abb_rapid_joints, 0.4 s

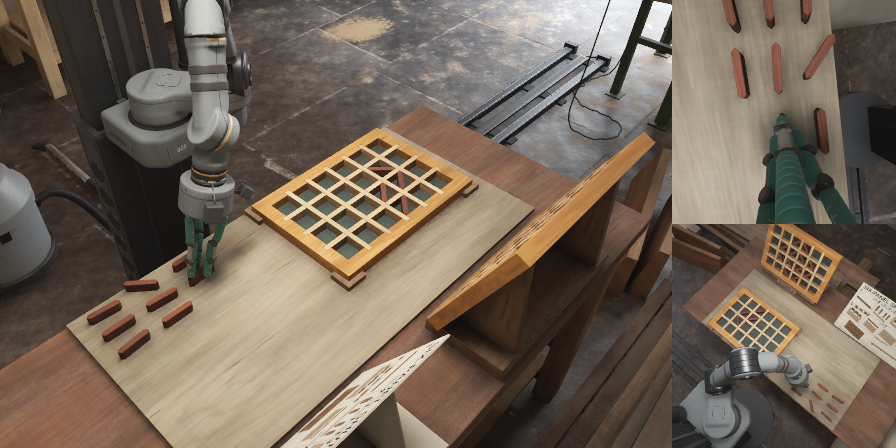R joints -41 82 25 126 -45 22 44, 413 -182 45, 3 -31 -95, -82 -55 15, 21. Torso joints 652. Base. Camera 1186 -592 963, -50 52 -69, 72 70 1
MoveAbsJ [-41.3,82.2,25.3,126.0,-45.0,22.4,44.4], vmax, fine, tool0;
g_MoveTo 21.0;
Set_torso [651.8];
Set_base [0.0,0.0,0.0];

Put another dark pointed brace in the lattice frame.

MoveAbsJ [-41.6,82.5,25.5,126.0,-45.3,22.2,44.9], vmax, fine, tool0;
g_MoveTo 9.0;
Set_base [0.0,0.3,0.0];
